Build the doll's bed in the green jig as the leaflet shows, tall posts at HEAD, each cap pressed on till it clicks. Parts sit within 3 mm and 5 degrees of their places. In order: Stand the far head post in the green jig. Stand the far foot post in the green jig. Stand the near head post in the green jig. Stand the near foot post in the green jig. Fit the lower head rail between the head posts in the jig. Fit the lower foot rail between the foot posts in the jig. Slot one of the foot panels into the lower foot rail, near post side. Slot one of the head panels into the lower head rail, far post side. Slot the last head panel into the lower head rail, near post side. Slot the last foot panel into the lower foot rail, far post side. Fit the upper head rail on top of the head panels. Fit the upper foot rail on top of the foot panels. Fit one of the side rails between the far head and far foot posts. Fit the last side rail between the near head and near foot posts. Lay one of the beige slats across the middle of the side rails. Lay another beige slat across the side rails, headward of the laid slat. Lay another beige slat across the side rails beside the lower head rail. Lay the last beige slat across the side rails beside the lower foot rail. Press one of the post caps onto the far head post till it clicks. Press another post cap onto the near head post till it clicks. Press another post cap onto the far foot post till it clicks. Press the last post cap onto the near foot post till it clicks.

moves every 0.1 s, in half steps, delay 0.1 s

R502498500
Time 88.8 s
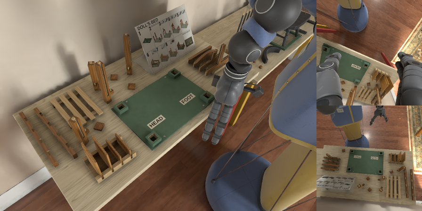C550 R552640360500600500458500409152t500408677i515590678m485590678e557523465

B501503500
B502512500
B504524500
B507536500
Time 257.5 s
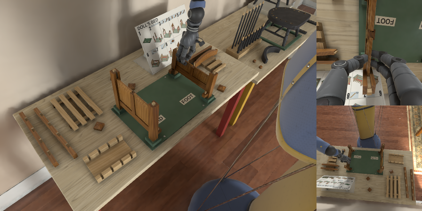C550 R540693496491599494429489431002t500487676i515511677m485511678e630546539

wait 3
Rt500510496i500491496m500491496
Rt500501500i500499500m500499500
Rt500499500i500501500m500501500
Rt500498500i500502500m500503500
Rt500497499i500503499m500503499
Rt500496500i500504500m500504500
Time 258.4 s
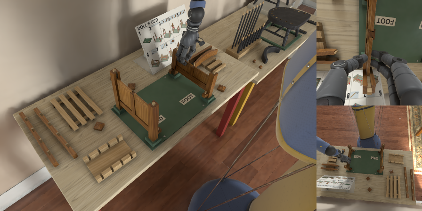C550 R540692496491599494429489431007t500484676i515514677m485514678e630546539

Rt500497500i500503500m500503500
Rm500504500
R501488496i500502501
R501474496t500499501
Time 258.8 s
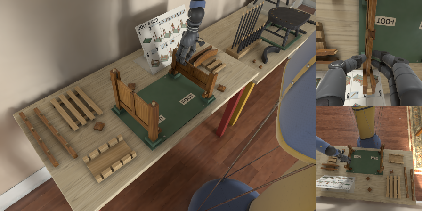C550 R540693496491599494429489431013t500481676i515517677m485517678e630546539

R502468498502494500500
R502470500502484498500t500499500i500501500
R506474503500474498500t500492500i500508500m500507500
R509476509500466498500
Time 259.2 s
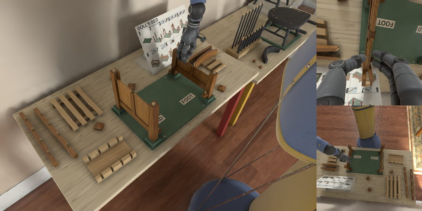C550 R541687496491599494433490427016t500480677i515518678m485519678e632543539

R514478516502464498500
R519482524502462498500e514486500
R524488529502462498500e516488500
R527494537502462498500e520494499
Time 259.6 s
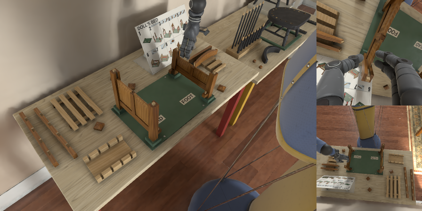C550 R544683501495600492458491410031t500472677i515526678m485526678e635541540

R534500542502462500500e528496498
R539504551504462499500e540498499
R546512556504462499500e544514496
R551516562502464498500e548518496
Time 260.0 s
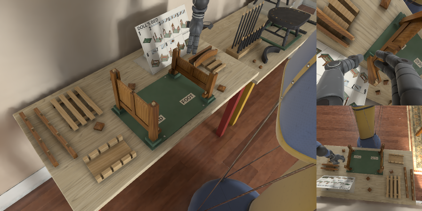C550 R551684511498600493486492401031t500472677i515526678m485526678e642539539

R553516566502464500500e544512494
R553518566504462499500e540506495
R555518563504462499500e532502496
R556518561504462499500e534500496
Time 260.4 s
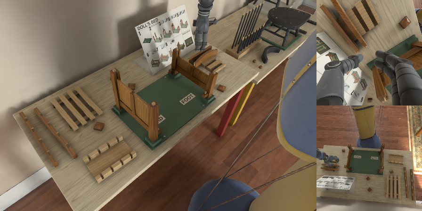C550 R563689526500600493514493401031t500472677i515526678m485526678e652541538

R560518559504462499500e541506493
R564522558504462501500e545516490
R561530548502462502500
R549538538502462502500
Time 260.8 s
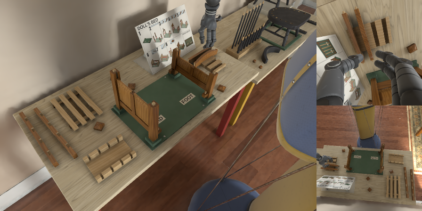C550 R574693539501600495538495408031t500472677i515526678m485526678e661543537

R534542528504466499500
R522542515504472499500
R511536505502478502500
R506528501502484502500
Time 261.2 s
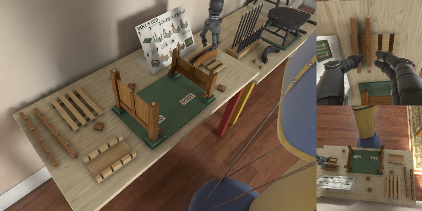C550 R582702546502600497560496420031t500472677i515526678m485526678e663545537

R502516500502490502500
R502508498
R501502496500498500500
hold
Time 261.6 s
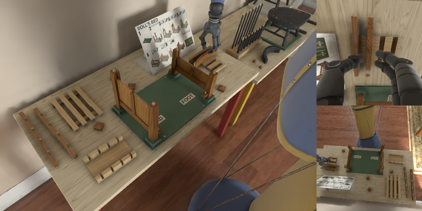C550 R583708546502600498567497426031t500472677i515526678m485526678e661546537

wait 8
R500494498
R500492498
R502494498
R502496498
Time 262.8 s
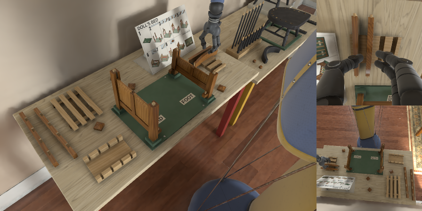C550 R582707546502600497567497426031t500472677i515526678m485526678e661546537

hold
hold
R502512498502500500500
R501532496
R500540498
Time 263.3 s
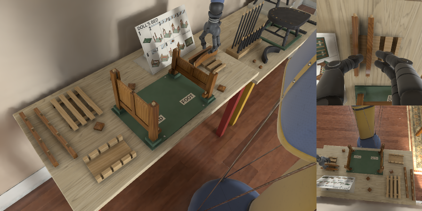C550 R583708546502600498567497426031t500472677i515526678m485526678e660547537

R500536498
R502520498
hold
R501496496
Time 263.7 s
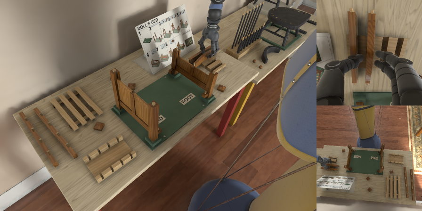C550 R583716546502600498567497426031t500472677i515526678m485526678e656550537

Rt500503500i500497500m500497500
Rt500505500i500495500m500495500
Rt500505500i500495500m500495500
Rt500505500i500495500m500495500
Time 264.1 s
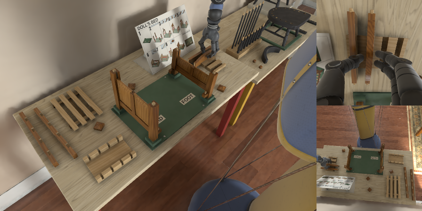C550 R583716546502600498567497426026t500475677i515524678m485524678e656550537

Rt500505500i500495500m500495500
Rt500505500i500495500m500495500
Rt500505500i500495500m500495500
Rt500503499i500498499m500498499
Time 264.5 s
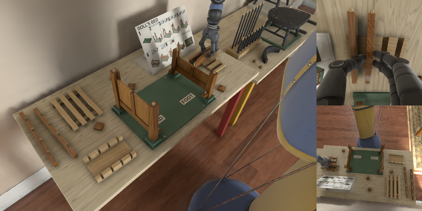C550 R583716546502600498567497426015t500481677i515518678m485518678e656550537

Rt500511495i500492496m500491496
Rt500520490i500485493m500485493
Rt500523489i500483493m500482493
R500482498i500483493
R502466498
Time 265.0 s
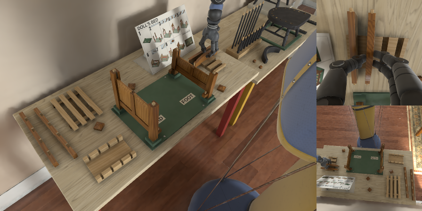C550 R583717546502600498567497426012t500483676i515517678m485517678e656550537

R502454498m500482493
R501444496500502500500
R497426494500504500500
R497406492500508498500
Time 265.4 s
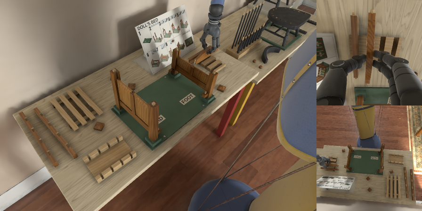C550 R583708546502600498567498426011t500483676i515517678m485517678e661547537

R490394487500512500500
R487390479500512500500
R482392472500512498500
R473394465498514498500e508480499
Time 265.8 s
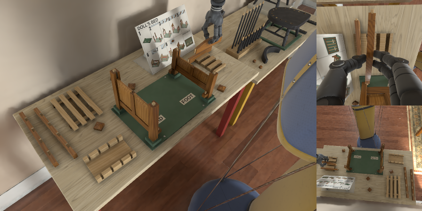C550 R581687544501600499561498421011t500483676i515517678m485517678e672542535

R464402456498516498500e496482503
R457408449500516498500e484486504
R451420438500518498500e471490508
R446432430498518498500e459488511
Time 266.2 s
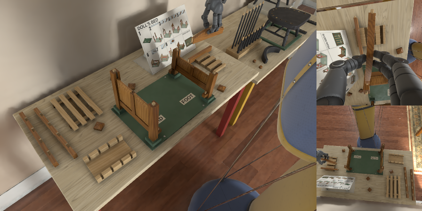C550 R574665535501600499552498415011t500483676i515517678m485517678e673538534

R439444423498518498500
R435454420500516500500
R432466416500516500500
R432476414498518500500
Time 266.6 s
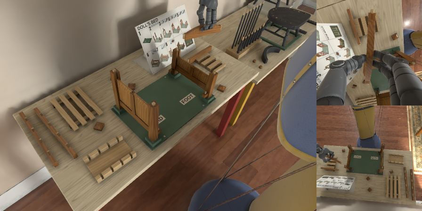C550 R561653520501600499540498409011t500483676i515517678m485517678e662536537

R432480412498518498500e411490514
R432480414498518500500e406488508
R430482412500520500500e402486505
R432484412500522500500e397474501
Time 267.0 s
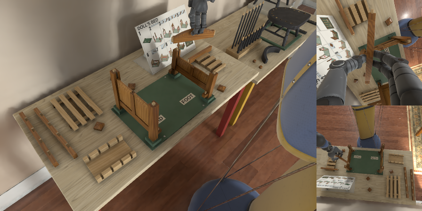C550 R546649501501600498527498404011t500483676i515517678m485517678e642534539

R430484412498522500500e399474497
R432484414498524500500e396466492
R432488414500526500500e395468488
R432486414500526502500e397480481
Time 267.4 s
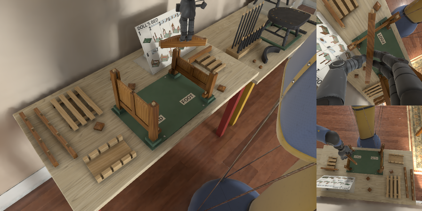C550 R531647483501600498510497401011t500483676i515517678m485517678e617527538

R432488412500528500500e398496479
R432488414500530500500e400500475
R434492412498532500500e403502470
R432490412498532502500e400488463
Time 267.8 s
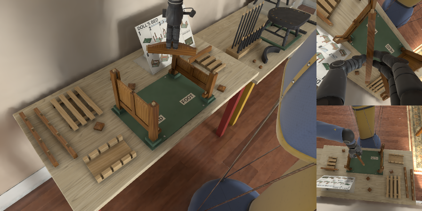C550 R517645464501600498489498401011t500483676i515517678m485517678e592524532

R432492414500532502500e395470451
R432494414500534502500e399478451
R432494412500536500500e407498452
R432494412498536500500e410510447
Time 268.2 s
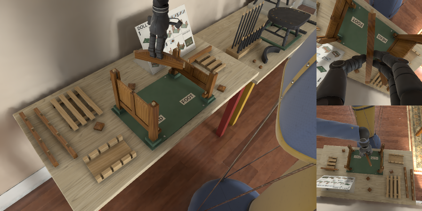C550 R502644445500600498465498407011t500483676i515517678m485517678e568519522

R434494414498534502500e419512448
R435494420500532502500e422512448
R442496427500530502500e433514450
R453500436500524502500e444512457
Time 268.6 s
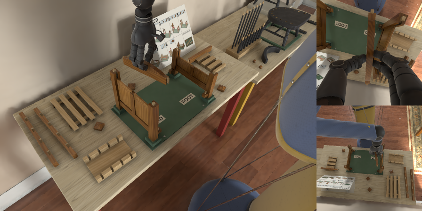C550 R487644427500600498441498419011t500483676i515517678m485517678e549521509

R465502450500518502500e457496461
R473502463500514500500e465480466
R482502474500510500500e475482475
R487502481498508502500e486496488
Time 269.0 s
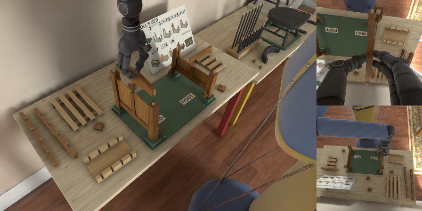C550 R478645416500600499430499429011t500483676i515517678m485517678e537519499

R494504489
R499504494
hold
hold
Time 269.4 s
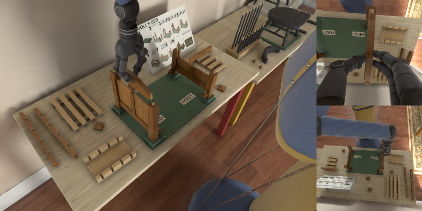C550 R476646414499600498427498432011t500483676i515517678m485517678e535519497

hold
hold
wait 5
R501500496
hold
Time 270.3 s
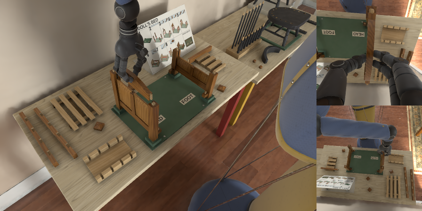C550 R476646414499600498427497431011t500483676i515517678m485517678e535519497

hold
R500498498
hold
hold
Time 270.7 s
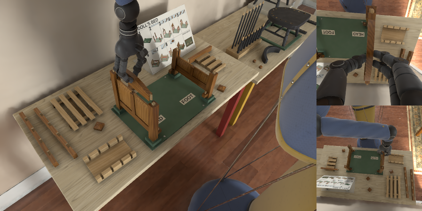C550 R476647414499600498427497431011t500483676i515517678m485517678e535519497

R502500498
R502504498
R502506498
R501508496
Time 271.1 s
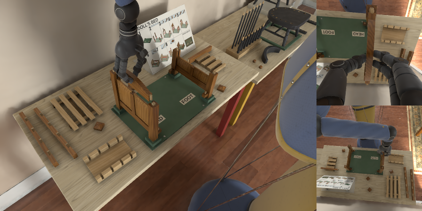C550 R476648414499600498427497431011t500483676i515517678m485517678e535520497

R501508496
R502508498
R502508498
R502508498
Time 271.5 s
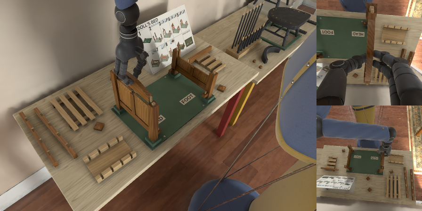C550 R476650414499600498427498431011t500483676i515517678m485517678e535521497

R501506496
R499506496
R500508498
R502508498
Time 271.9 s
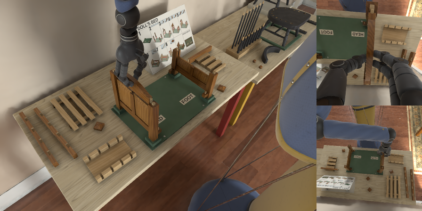C550 R476653414499600498427497431011t500483676i515517678m485517678e534523497

R502508498
R502508498
R502508498
R501508496
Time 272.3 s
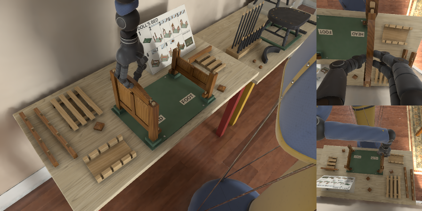C550 R476655414499600498427497431011t500483676i515517678m485517678e534525497

R501508496
R502508498
R502506498
R502506498
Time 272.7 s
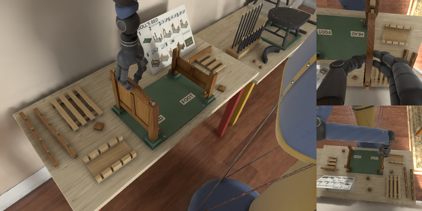C550 R476657414499600498427498431011t500483676i515517678m485517678e534527496

R501508496
R499508496e496504497
R500504498
R502494498
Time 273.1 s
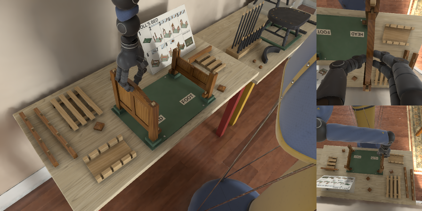C550 R476659414499600498427497431011t500483676i515517677m485517678e534528496

hold
hold
hold
hold
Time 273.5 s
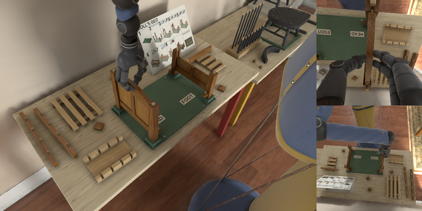C550 R476659414499600498427497431011t500483676i515517677m485517678e534527496

hold
Rt500512495i500490497m500489496
R502494498t500501500i500499500m500499500
Rt500499500i500501500m500501500
Rt500498500i500503500m500503500
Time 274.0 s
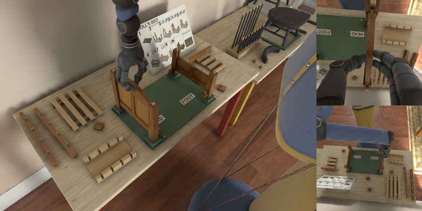C550 R476659414499600498427497431014t500481677i515518678m485518678e534527496

Rt500497499i500503499m500503499
Rt500495500i500505500m500505500
Rt500495500i500504500m500504500
hold
